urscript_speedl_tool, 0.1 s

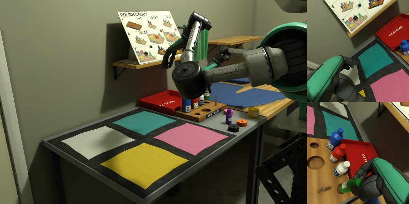R 309 420 1632, 0 100 0, -100 0 -3, 14, tips 16 30 124, 21 58 125, 4 60 125, -12 54 121, -28 56 109. L 107 229 1217, 0 100 0, 74 0 -67, 96, tips 15 12 123, 21 -106 124, 4 -106 125, -12 -107 122, -28 -104 102. Base. Camera 1365, -1 30 95, 100 3 0

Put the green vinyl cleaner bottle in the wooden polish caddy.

speedl(in_tool([-0.006, 0.000, 0.044, 0.00, 0.00, 0.00]), a=5) # right
rq_move(255) # right
set_thumb([0.000, 0.000, 0.000]) # right
set_index([0.000, 0.000, 0.000]) # right
set_middle([0.000, 0.000, 0.000]) # right
set_ring([0.000, 0.000, 0.000]) # right
set_little([0.000, 0.000, 0.000]) # right
speedl(in_tool([0.000, 0.000, 0.000, 0.00, 0.00, 0.00]), a=5) # left
rq_move(0) # left
set_thumb([0.000, 0.000, 0.000]) # left
set_index([0.000, 0.000, 0.000]) # left
set_middle([0.000, 0.000, 0.000]) # left
set_ring([0.000, 0.000, 0.000]) # left
set_little([0.000, 0.000, 0.000]) # left
set_base([0.000, 0.000, 0.00])
